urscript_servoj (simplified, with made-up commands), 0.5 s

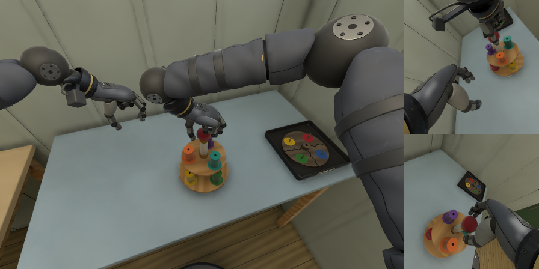R joints 108 -1 -111 86 95 -105 155, 495 -6 227, 0 0 -100, 28 -96 0, 54, tips 11 12 124, 24 81 125, 6 81 126, -10 41 60, -22 41 54. L joints 92 64 -86 109 97 -59 -7, 515 214 262, 0 0 -100, -61 79 0, 54, tips 15 -12 124, 24 -81 126, 6 -81 126, -10 -40 66, -22 -39 60. Torso joints 720. Base. Head 0 48. Camera 129 0 630, 67 0 -74, 0 -100 0
right: servoj([1.8896, -0.0257, -1.9385, 1.5050, 1.6610, -1.8292, 2.7098])
right: rq_move(112)
right: set_thumb([0.011, 0.012, 0.124])
right: set_index([0.024, 0.081, 0.125])
right: set_middle([0.006, 0.081, 0.126])
right: set_ring([-0.010, 0.041, 0.060])
right: set_little([-0.022, 0.041, 0.054])
left: servoj([1.6038, 1.1116, -1.4956, 1.9105, 1.6932, -1.0276, -0.1261])
left: rq_move(111)
left: set_thumb([0.015, -0.012, 0.124])
left: set_index([0.024, -0.081, 0.126])
left: set_middle([0.006, -0.081, 0.126])
left: set_ring([-0.010, -0.040, 0.066])
left: set_little([-0.022, -0.039, 0.060])
set_torso([0.720])
set_base([0.000, 0.000, 0.0000])
set_head([-0.0006, 0.8375])

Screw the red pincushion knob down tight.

right: servoj([1.9623, -0.0098, -1.9416, 1.5243, 1.7072, -1.8259, 2.6706])
right: rq_move(109)
right: set_thumb([0.014, 0.012, 0.124])
right: set_index([0.024, 0.082, 0.125])
right: set_middle([0.006, 0.081, 0.125])
right: set_ring([-0.010, 0.039, 0.064])
right: set_little([-0.022, 0.040, 0.059])
left: servoj([1.6052, 1.1128, -1.4951, 1.9129, 1.6930, -1.0284, -0.1244])
left: rq_move(112)
left: set_ring([-0.010, -0.040, 0.065])
